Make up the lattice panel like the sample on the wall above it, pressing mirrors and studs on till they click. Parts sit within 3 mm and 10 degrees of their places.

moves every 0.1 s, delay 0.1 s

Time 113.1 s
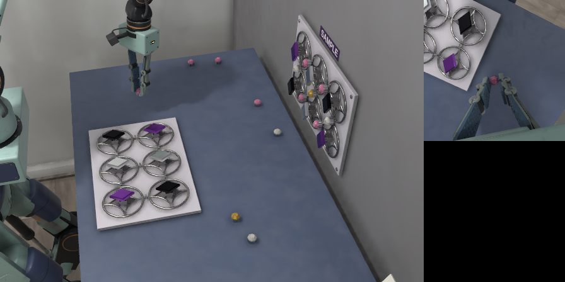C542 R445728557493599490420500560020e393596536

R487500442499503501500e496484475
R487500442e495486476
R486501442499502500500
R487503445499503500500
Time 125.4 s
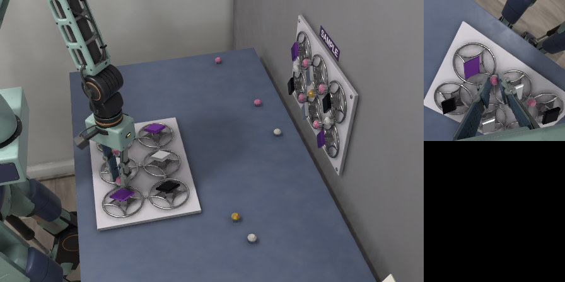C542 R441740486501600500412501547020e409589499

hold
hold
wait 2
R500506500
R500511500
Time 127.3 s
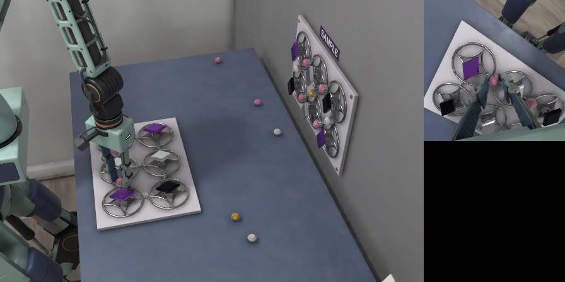C542 R441741486501600500412501547030e410589499

R500479500
R510474497500500500506
R527478491500501500500
R543487485
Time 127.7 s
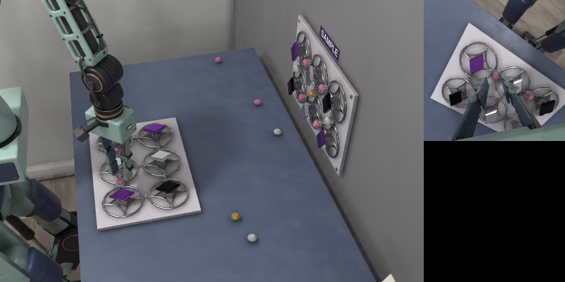C542 R446731484501600500412501548035e403586500

R551495482500502501500e528514505
R556499480e535519505
R557500480e536521502
R557500480500501499500
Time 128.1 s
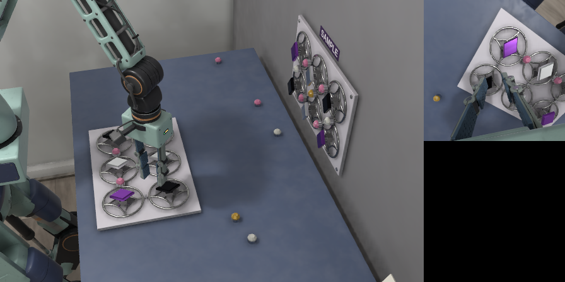C542 R469729476500600500413500549036e417594501

R556501481500502499500
R557501480
R557501480500501499500
R556504481500502498500
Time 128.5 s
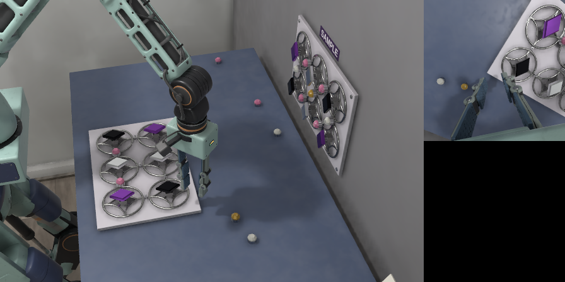C542 R493729467499600500414499551036e432605498

R554511481
R543517485499501499500
R525521491e519527496
R510517497e509514500
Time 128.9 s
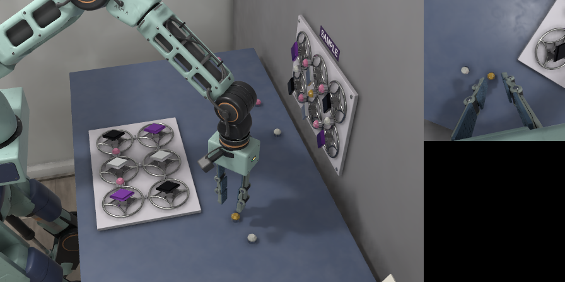C542 R511736461499600500415499552036e444620493

R502507500e502503501
hold
R500500501
hold
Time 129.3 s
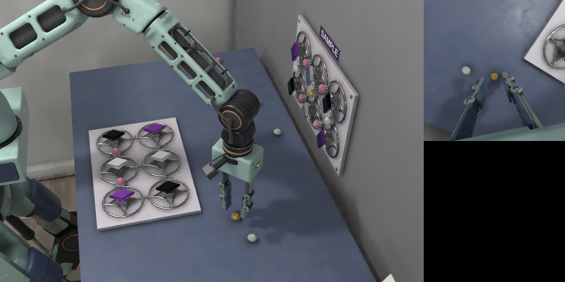C542 R512738461500600499415501552036e445621494

hold
R500505500
R500511500
R500515500
R500514500
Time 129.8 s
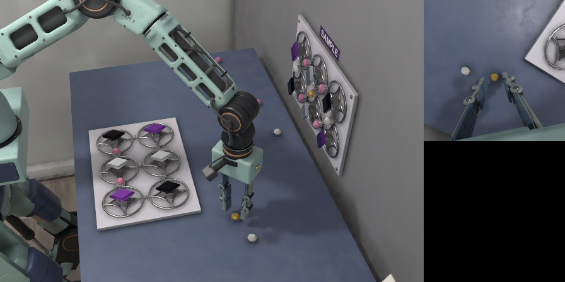C542 R512741461500600500415501552036e446623493

R500511500
R500506500
hold
hold
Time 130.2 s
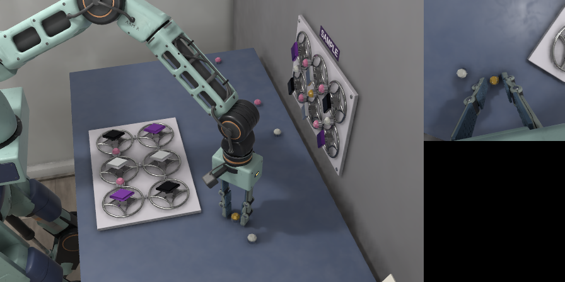C542 R512745461501600500415501552036e447625493

R500500499500500500482
hold
R500500500
hold
hold
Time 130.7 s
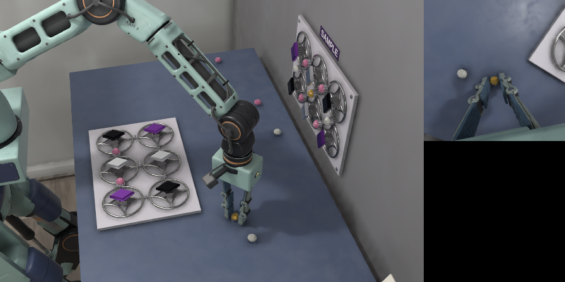C542 R512745461500600500415501552020e447625493

hold
R500500500500500500497
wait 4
R500491500
R499481501500501500500
R494468504500503500500
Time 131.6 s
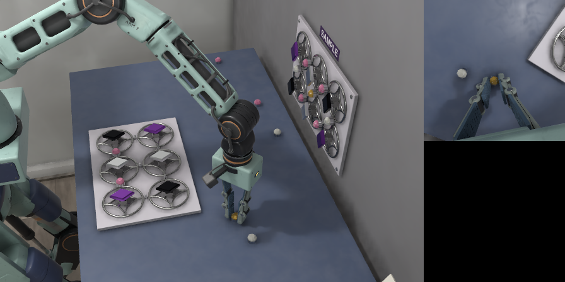C542 R512742461501600499415501553020e446622493

R486462510500506500500
R472468520500507500500e473467519
R459480528500508500500e469467523
R453491533500508501500e468469522
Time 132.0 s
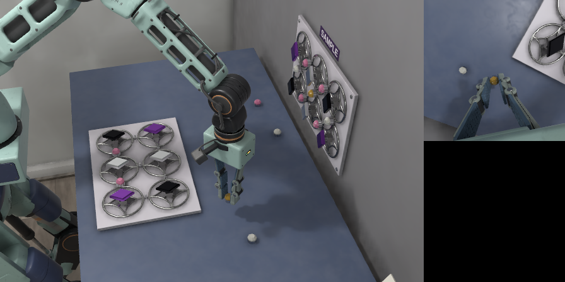C542 R503729467501600500420501560020e434608500

R452497533500508501500e469473520
R452501533500508501500e469477518
R451501533500508501500e468479516
R450500534500508501500
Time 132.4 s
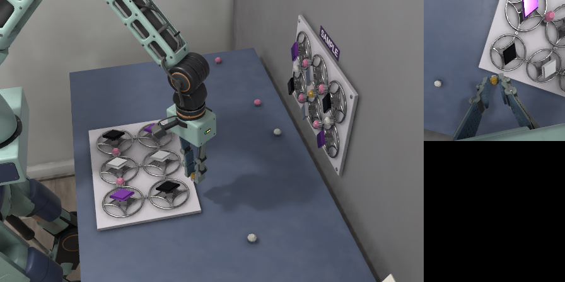C542 R482728482501600500428501569020e420597508

R451500533500508501500
R452501533500508501500
R454504531500508501500
R462510526501507501500
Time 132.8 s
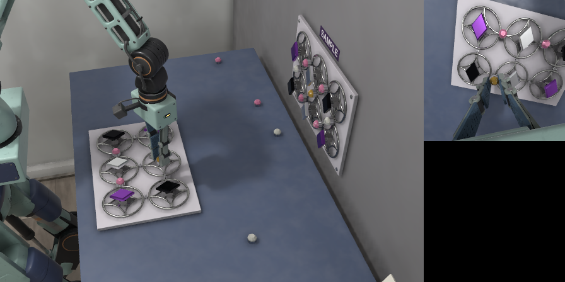C542 R461728496502600500437501578020e405590512

R472517519501506501500
R485521510
R496520503
R500513500
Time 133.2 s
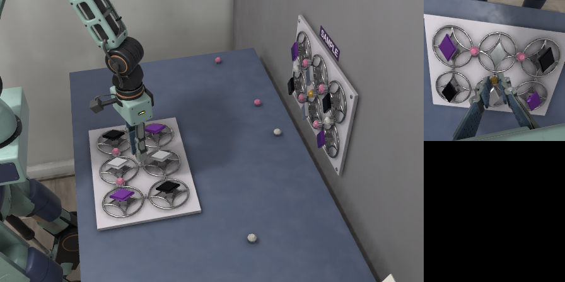C542 R451736503501600500442501582020e407591514

hold
hold
hold
R500501500
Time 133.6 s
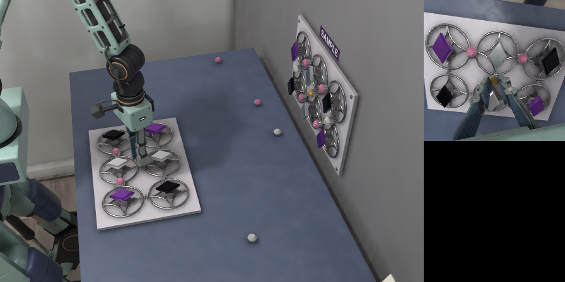C542 R451738503501600500442500582020e408592514

R500503500500500500490
R500504500500500500490
R500505500500500500490
R500504500
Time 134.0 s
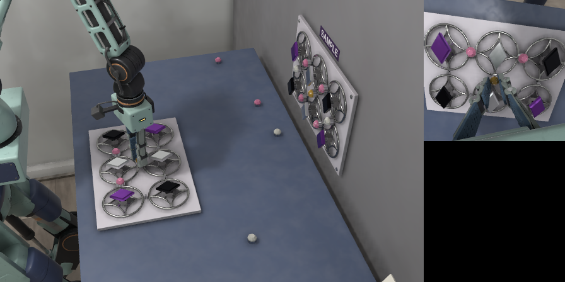C542 R451739503501600500442500582020e410593514

hold
hold
hold
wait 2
R500505500
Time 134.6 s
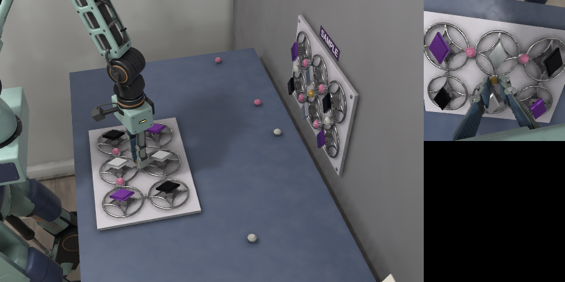C542 R451740503501600500442500582020e410593514

R500510500
R500509500e507506504
Re505506505
hold
